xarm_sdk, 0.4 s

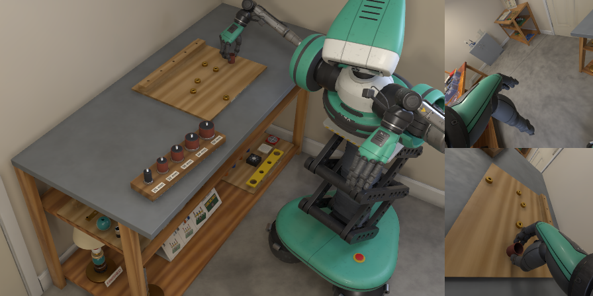R 10 -688 43, -1 -1 -100, 100 -9 -1, 23, tips 15 27 124, 24 66 125, 7 65 125, -10 40 63, -21 39 57. L 441 250 308, 0 0 -100, -100 0 0, 96, tips 15 12 123, 21 -106 124, 4 -106 125, -13 -107 122, -28 -104 102. Base. Camera 1440 750 1337, -52 -54 -67, -73 69 1
right.set_servo_cartesian([10.0, -687.8, 42.6, -179.7, 0.4, 85.0])
right.set_gripper_position(205)
right.move_thumb(15.4, 27.2, 124.0)
right.move_index(23.8, 65.6, 125.5)
right.move_middle(6.7, 65.2, 125.0)
right.move_ring(-9.7, 40.3, 62.6)
right.move_little(-20.9, 39.1, 56.6)
left.set_servo_cartesian([440.5, 249.6, 308.3, 180.0, 0.0, -90.0])
left.set_gripper_position(850)
left.move_thumb(15.1, 12.0, 123.1)
left.move_index(21.1, -105.7, 124.2)
left.move_middle(4.0, -106.2, 125.3)
left.move_ring(-12.5, -106.9, 121.5)
left.move_little(-28.1, -104.4, 102.2)
base.move(0.0, 0.0, 0.0)

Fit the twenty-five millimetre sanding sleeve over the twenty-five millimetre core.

right.set_servo_cartesian([29.8, -678.1, 66.9, -179.7, 0.4, 85.0])
right.set_gripper_position(72)
right.move_thumb(16.3, 37.7, 121.2)
right.move_index(22.7, 59.1, 123.4)
right.move_middle(6.0, 59.7, 123.2)
right.move_ring(-9.7, 40.4, 58.6)
right.move_little(-20.9, 39.9, 52.9)
left.set_servo_cartesian([440.7, 249.8, 308.2, 180.0, 0.0, -90.0])
base.move(0.1, 0.1, 0.0)
